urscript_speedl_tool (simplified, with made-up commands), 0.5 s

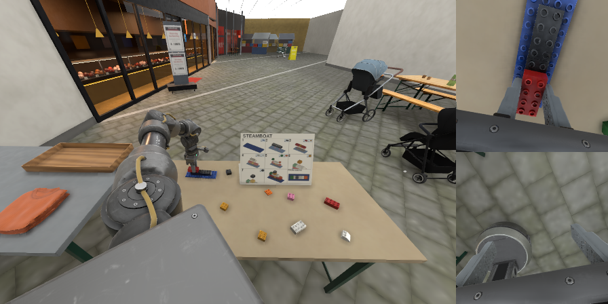R 584 530 -179, 0 100 0, 55 0 -83, 110. L -207 643 710, 1 100 0, -8 0 -100, 31. Base. Head 56 36. Camera 692, 0 59 81, 100 0 0

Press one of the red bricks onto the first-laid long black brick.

right: speedl(in_tool([0.000, 0.000, 0.000, 0.00, 0.00, 0.00]), a=5)
right: rq_move(0)
left: speedl(in_tool([0.000, 0.000, 0.013, 0.01, -0.01, 0.00]), a=5)
left: rq_move(205)
set_base([0.000, 0.000, 0.000])
set_head([0.00, 0.00])
